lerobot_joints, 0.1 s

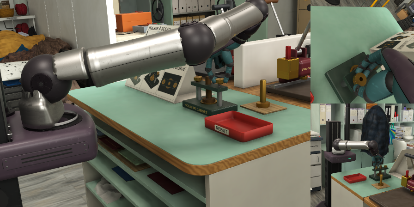R joints 22 80 93 50 -48 100 -90, 615 118 116, 2 -1 -100, -56 83 -2, 21, tips 15 28 124, 25 63 125, 5 65 125, -10 43 56, -22 42 51. Torso joints 621. Camera -53 -908 382, 38 89 -27, 91 -41 -7
{"j1.pos": 22.2, "j2.pos": 80.3, "j3.pos": 92.9, "j4.pos": 49.8, "j5.pos": -47.9, "j6.pos": 99.7, "j7.pos": -90.1, "grip.pos": 22, "thumb_x.pos": 14.6, "thumb_y.pos": 28.4, "thumb_z.pos": 124.2, "index_x.pos": 24.5, "index_y.pos": 63.4, "index_z.pos": 125.4, "middle_x.pos": 5.4, "middle_y.pos": 64.7, "middle_z.pos": 124.6, "ring_x.pos": -10.0, "ring_y.pos": 42.9, "ring_z.pos": 55.7, "little_x.pos": -21.7, "little_y.pos": 41.6, "little_z.pos": 50.8, "t1.pos": 621.0}

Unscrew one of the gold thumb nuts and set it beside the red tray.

{"j1.pos": 16.8, "j2.pos": 80.6, "j3.pos": 92.4, "j4.pos": 42.1, "j5.pos": -49.1, "j6.pos": 109.0, "j7.pos": -101.4, "grip.pos": 6, "thumb_x.pos": 18.1, "thumb_y.pos": 55.0, "thumb_z.pos": 114.4, "index_x.pos": 21.6, "index_y.pos": 50.1, "index_z.pos": 121.3, "middle_x.pos": 5.3, "middle_y.pos": 53.1, "middle_z.pos": 119.7, "ring_x.pos": -10.1, "ring_y.pos": 43.2, "ring_z.pos": 55.5, "little_x.pos": -21.3, "little_y.pos": 41.6, "little_z.pos": 50.7, "t1.pos": 621.2}
